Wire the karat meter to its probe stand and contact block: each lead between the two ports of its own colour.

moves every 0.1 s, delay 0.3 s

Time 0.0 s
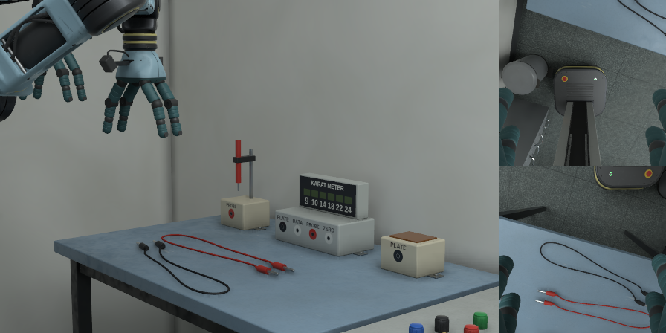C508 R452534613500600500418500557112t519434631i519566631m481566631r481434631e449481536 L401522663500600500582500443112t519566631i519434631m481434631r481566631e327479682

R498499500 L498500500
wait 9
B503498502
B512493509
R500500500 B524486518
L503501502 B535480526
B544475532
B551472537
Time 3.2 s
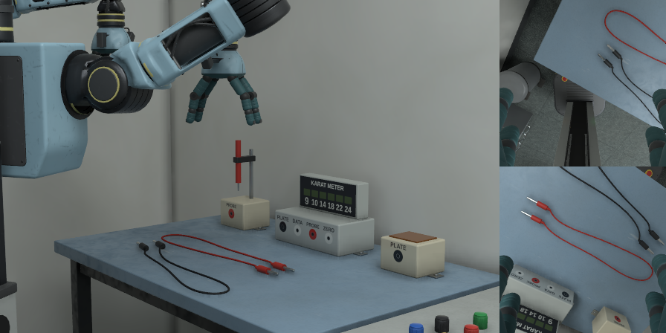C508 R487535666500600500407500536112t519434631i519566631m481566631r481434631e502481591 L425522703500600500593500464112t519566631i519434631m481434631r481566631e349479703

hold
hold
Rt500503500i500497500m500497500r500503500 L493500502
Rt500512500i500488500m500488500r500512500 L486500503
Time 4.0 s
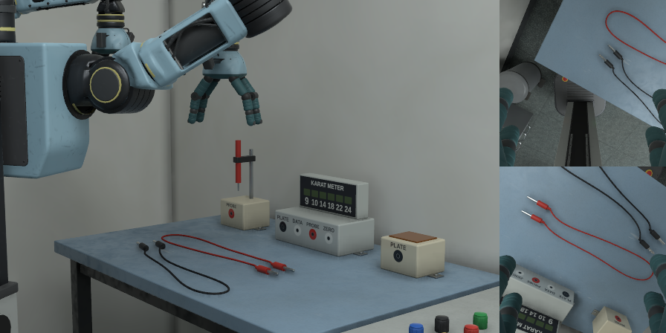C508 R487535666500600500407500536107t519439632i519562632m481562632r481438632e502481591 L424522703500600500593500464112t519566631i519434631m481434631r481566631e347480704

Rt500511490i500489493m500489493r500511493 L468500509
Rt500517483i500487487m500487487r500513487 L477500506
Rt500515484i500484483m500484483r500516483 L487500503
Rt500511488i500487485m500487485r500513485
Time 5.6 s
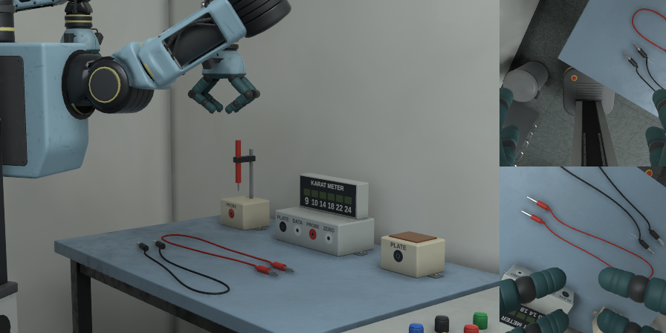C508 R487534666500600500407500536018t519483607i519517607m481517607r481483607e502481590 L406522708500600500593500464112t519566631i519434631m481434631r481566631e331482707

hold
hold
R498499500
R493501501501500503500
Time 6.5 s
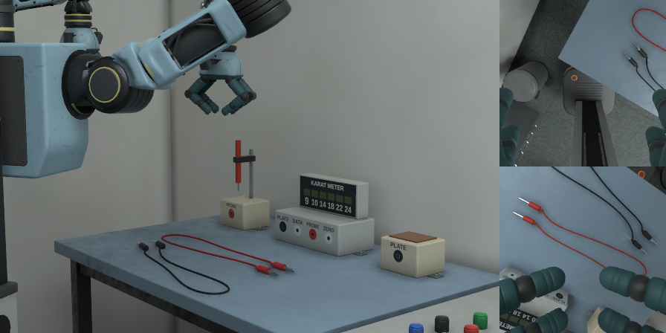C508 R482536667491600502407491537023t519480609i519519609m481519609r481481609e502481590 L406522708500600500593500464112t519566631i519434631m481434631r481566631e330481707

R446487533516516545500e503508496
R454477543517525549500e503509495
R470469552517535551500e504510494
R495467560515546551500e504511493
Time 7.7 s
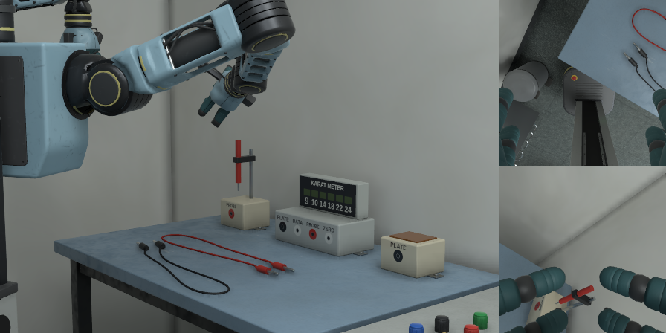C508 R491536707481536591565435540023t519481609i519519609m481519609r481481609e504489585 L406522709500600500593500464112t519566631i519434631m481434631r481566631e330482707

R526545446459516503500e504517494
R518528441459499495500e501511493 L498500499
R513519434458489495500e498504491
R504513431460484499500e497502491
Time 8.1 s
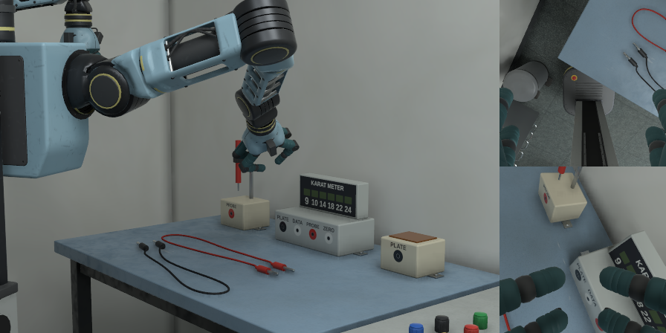C508 R510564691511572569591465521023t519480609i519519609m481519609r481481609e505493583 L406522708500600500593500464112t519566631i519434631m481434631r481566631e330481707

R496506437465483505500e498503492
R490501447472483508500e499504494
R489497458478485509500e500505495
R489496470485488508500
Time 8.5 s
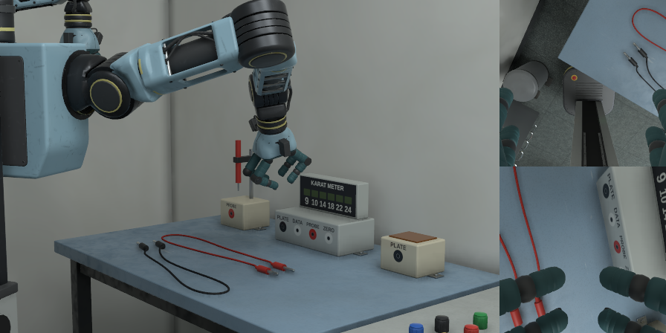C508 R515571666508596527585479548023t519480609i519519609m481519609r481481609e504494579 L406522708500600500593500464112t519566631i519434631m481434631r481566631e330482707

R492497481490492506500
hold
hold
hold
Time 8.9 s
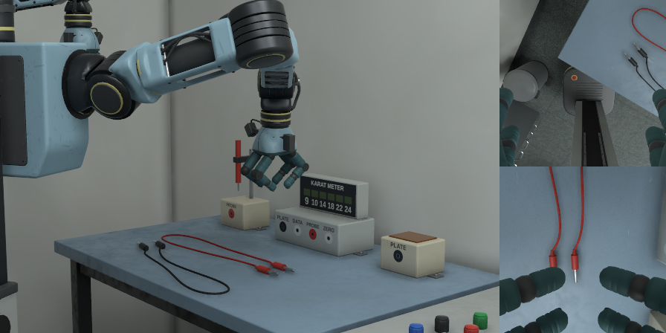C508 R511570654497600507578498563023t519480609i519519609m481519609r481481609e504495577 L406522708500600500593500464112t519566631i519434631m481434631r481566631e330481707

hold
R498505499
R498513499
R498525499
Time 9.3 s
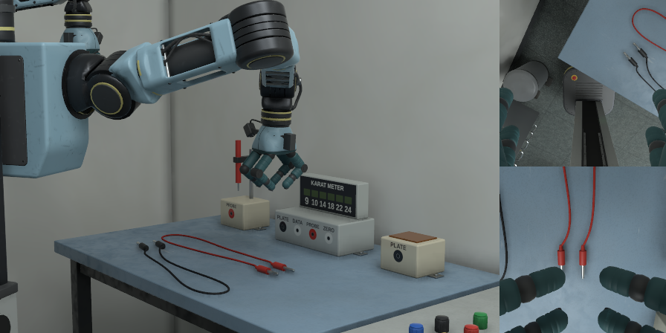C508 R511570653495600505577500564023t519481609i519519609m481519609r481481609e504495577 L406522708500600500593500464112t519566631i519434631m481434631r481566631e330481707

R499536499
R499546499
R498552499501500499500
R498551499
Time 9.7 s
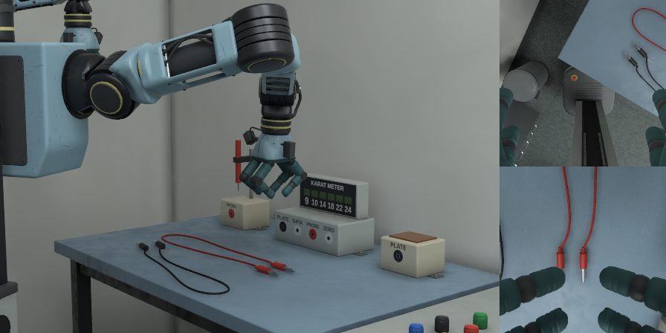C508 R511578653495600505577501564023t519481609i519519609m481519609r481481609e505498579 L406522708500600500593500464112t519566631i519434631m481434631r481566631e330481707

R498546499
R498534499
R498524499
R499512500
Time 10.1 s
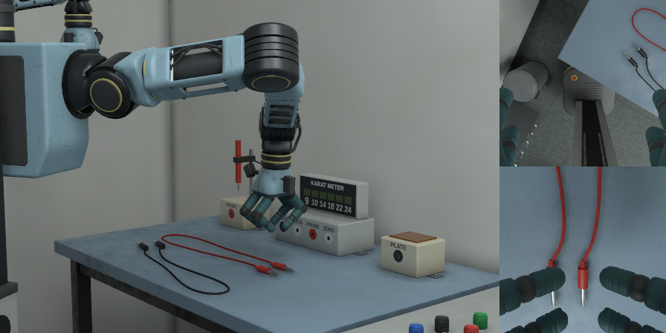C508 R511595653495600505577500564023t519481609i519519609m481519609r481481609e508506582 L406522708500600500593500464112t519566631i519434631m481434631r481566631e330481707

R499505500
hold
hold
hold
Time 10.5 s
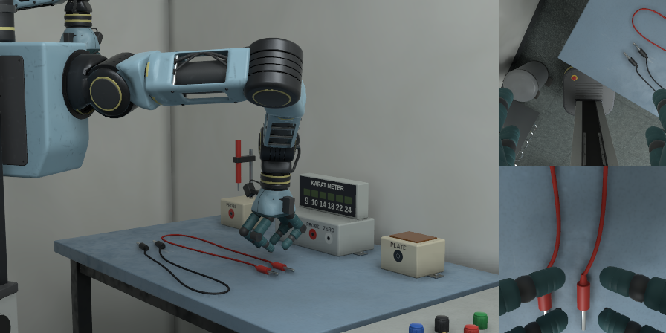C508 R511602653496600506577500564023t519481609i519519609m481519609r481481609e509510583 L406522708500600500593500464112t519566631i519434631m481434631r481566631e330481707

R501506499
R502513498
R503519498500501500500
R502521498
R501519499
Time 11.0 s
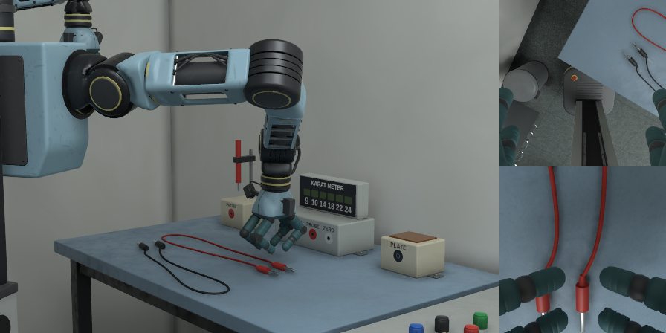C508 R511603653496600506577500564023t519481609i519519609m481519609r481481609e509511583 L406522708500600500593500464112t519566631i519434631m481434631r481566631e330481707

R500515499500500500500
R499509499
hold
hold
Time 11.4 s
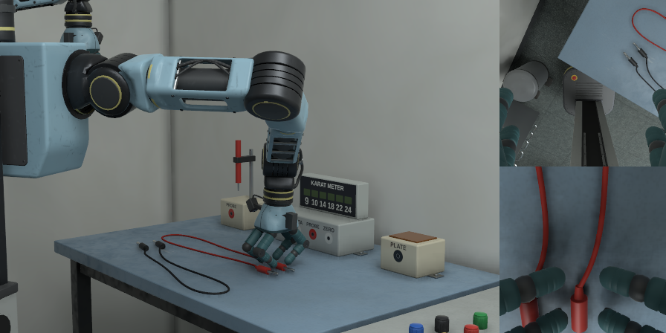C508 R512610653496600506578500563023t519481609i519519609m481519609r481481609e510516584 L406522708500600500593500464112t519566631i519434631m481434631r481566631e330481707

hold
Rt500505500i500495500m500496501r500504501
hold
Rt500505500i500495500m500496501r500504501
Rt500505500i500495500m500496501r500504501
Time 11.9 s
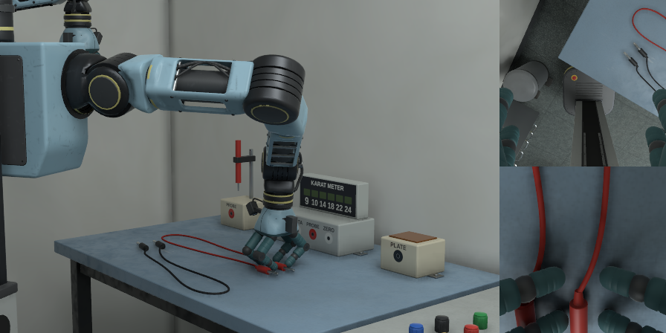C508 R512611653496600505578500563023t519480609i519519609m481519608r481481608e510517584 L405522708500600500593500464112t519566631i519434631m481434631r481566631e330481707

Rt500505500i500495500m500496501r500504501
Rt500505500i500495500m500496501r500504501
Rt500505500i500495500m500502501r500498501
Rt500505500i500495500
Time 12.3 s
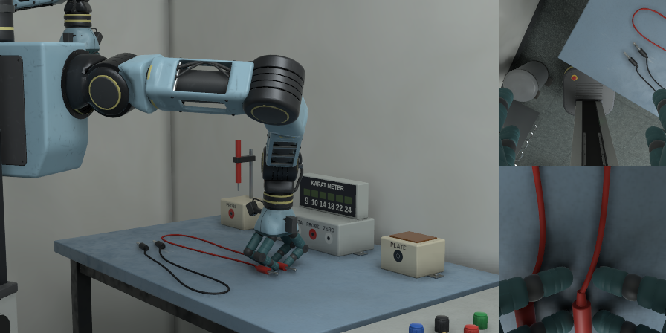C508 R512611653496600505578500563010t519487609i519513609m481514608r481486608e510517584 L405522708500600500593500464112t519566631i519434631m481434631r481566631e330481707

Rt500505500i500495500
Rt500505500i500494500
Rt500506499i500494499
Rt500502498i500497498m500499501r500501501
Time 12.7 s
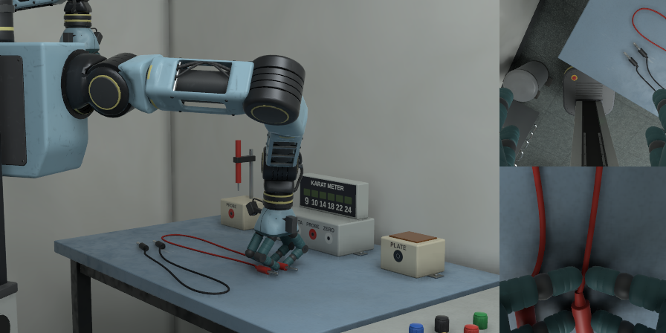C508 R512611653496600505578500563000t519493609i519509610m481514608r481487608e510517584 L405522708500600500593500464112t519566631i519434631m481434631r481566631e330481707

Rt500504496i500493495m500495498r500505498
Rt500506494i500490492m500492496r500508496
Rm500492496
hold
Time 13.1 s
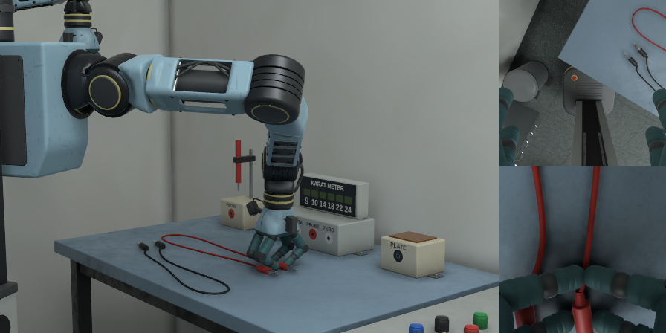C508 R513611653496600506578500563000t519495611i519508611m481514608r481486608e510517584 L405522708500600500593500464112t519566631i519434631m481434631r481566631e330481707

hold
R498499499
R498496499
R499493500
R499490500
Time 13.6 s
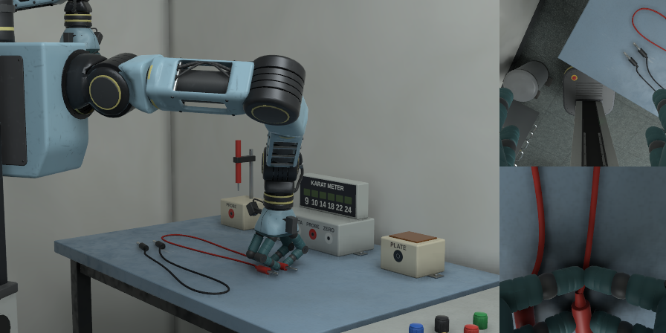C508 R513611653496600505578500563000t519495610i519508610m481512607r481488607e510517584 L406522708500600500593500464112t519566631i519434631m481434631r481566631e330481707

R499484500
R499480499
R499479499
R499483499
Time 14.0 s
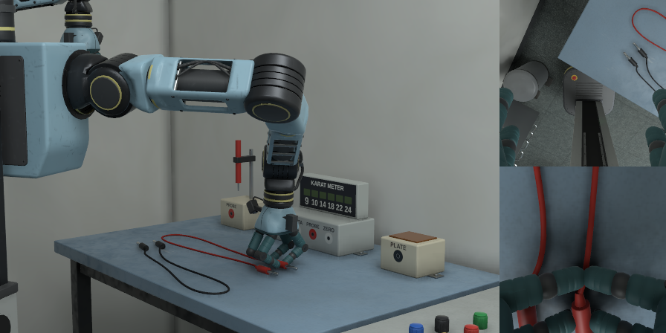C508 R512609653496600506578500563000t519495610i519508610m481512608r481487608e510515584 L406522708500600500593500464112t519566631i519434631m481434631r481566631e330481707

R499489500
hold
hold
R498499499
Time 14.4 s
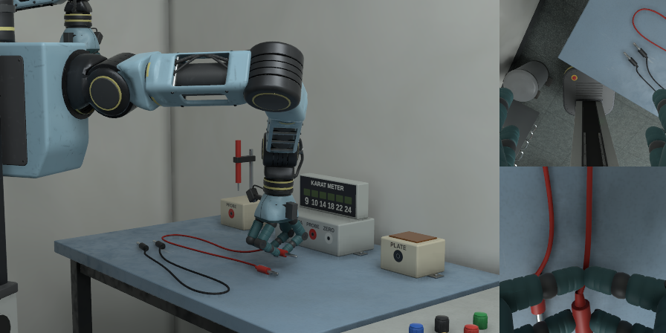C508 R513603653496600506578500563000t519495610i519508610m481512608r481487608e509511583 L406522708500600500593500464112t519566631i519434631m481434631r481566631e330481707

hold
hold
hold
R498495501500495500500
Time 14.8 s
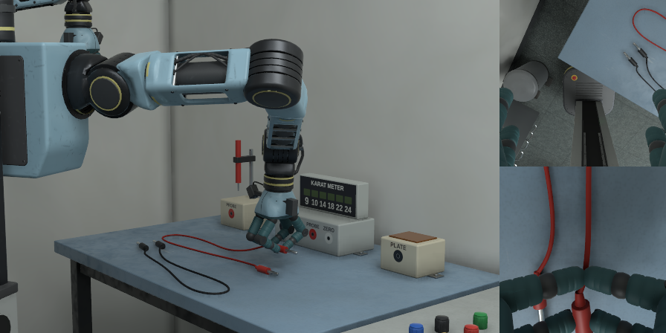C508 R512602653496600506578500563000t519495610i519508610m481512608r481487608e509510583 L406522708500600500593500464112t519566631i519434631m481434631r481566631e330481707

R497490504500489500500
R495486508500478500500
R494486511500470499500
R493489514500462499500
R493492515500458499500
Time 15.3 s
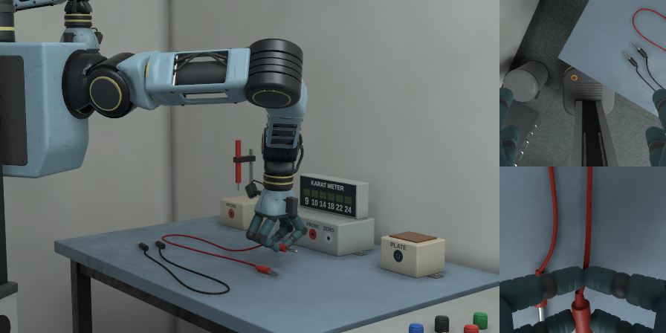C508 R512600654495600505573500569000t519495610i519508610m481512608r481487608e509511583 L406522708500600500593500464112t519566631i519434631m481434631r481566631e330481707

R493496516499456500500
R494498515499455500500
R495499516500456499500
R497499516500457499500
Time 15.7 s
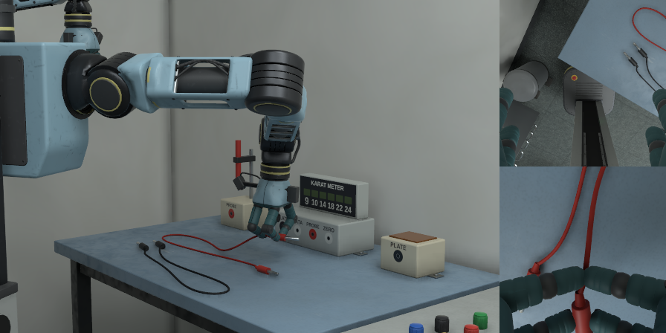C508 R510597658494600503542500591000t519495610i519508610m481512608r481487608e510515584 L406522708500600500593500464112t519566631i519434631m481434631r481566631e330481707

R501499518501459499500
R506501519500462499500
R513503522500467499500
R518504524500474499500
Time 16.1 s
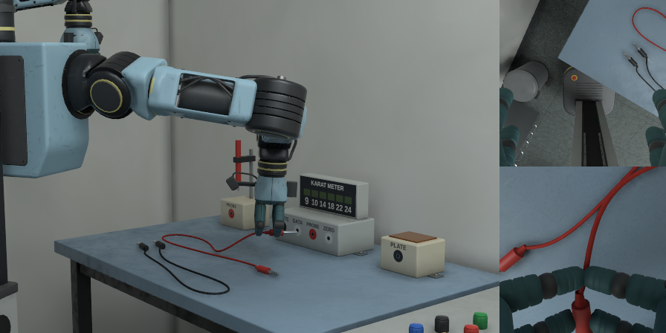C508 R509597664494600498485501599000t519495610i519508610m481512608r481487608e510528590 L406522708500600500593500464112t519566631i519434631m481434631r481566631e330481707

R520503522500484499500
R517503517
R511502509
R505500504
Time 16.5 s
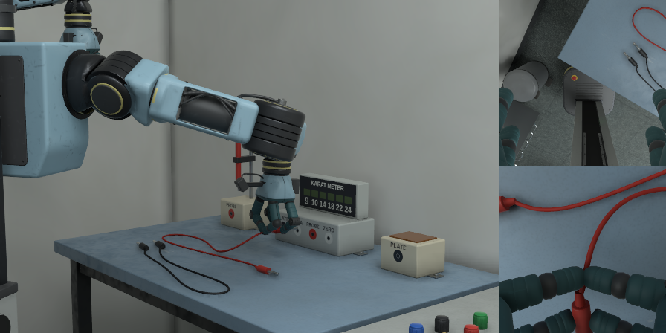C508 R514598672495600496450501587000t519495610i519508610m481512608r481487608e509537599 L406522708500600500593500464112t519566631i519434631m481434631r481566631e330481707

hold
hold
hold
R501505502501499500500
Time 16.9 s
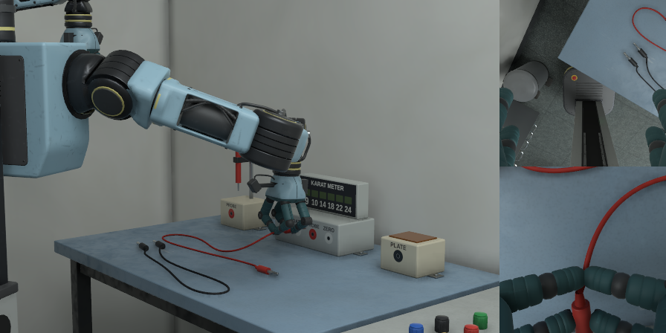C508 R518599675495600496447501585000t519495610i519508610m481512608r481487608e508539602 L406522708500600500593500464112t519566631i519434631m481434631r481566631e330481707

R503510504
R505513506
R506511507
R507507508
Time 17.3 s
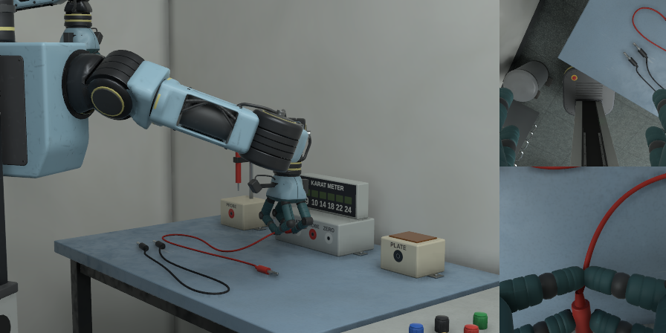C508 R518600676495600496447501585000t519495610i519508610m481512608r481487608e508539602 L406522708500600500593500464112t519566631i519434631m481434631r481566631e330481707

R508503507
R508500507
R508499506
R505499504
